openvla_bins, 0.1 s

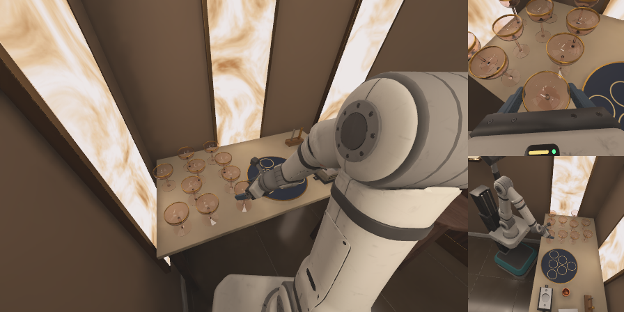R 44 140 681, -54 35 76, 56 -52 64, 89. Base. Head 3 40. Camera 662, 0 -77 -64

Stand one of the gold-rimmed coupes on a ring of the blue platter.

133 120 125 128 129 129 195 128 128 128 128 128
